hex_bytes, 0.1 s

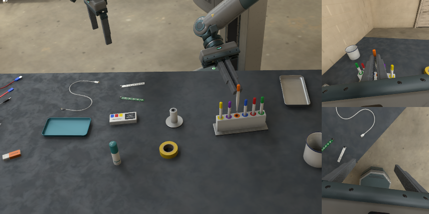R -319 882 1402, 0 100 0, -50 0 87, 128. L 172 874 995, 31 37 -88, -94 0 -33, 8. Camera 1046, -6 68 73, 100 9 0

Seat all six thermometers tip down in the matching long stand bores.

8007FF8008008008000007E27FF810800800800FFF
